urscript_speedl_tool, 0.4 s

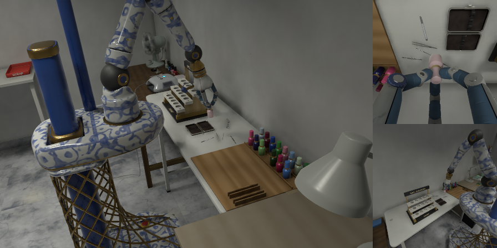R 51 614 1367, 21 98 6, 18 -10 98, 13, tips 0 -12 146, 14 8 146, -12 7 146. Base. Camera 778, -4 46 89, 100 9 0

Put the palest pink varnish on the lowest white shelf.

speedl(in_tool([0.210, 0.121, -0.013, 0.01, 0.03, -0.02]), a=5)
rq_move(255)
set_thumb([0.000, 0.000, 0.000])
set_index([0.000, 0.000, 0.000])
set_middle([0.000, 0.000, 0.000])
set_base([0.000, 0.000, 0.000])
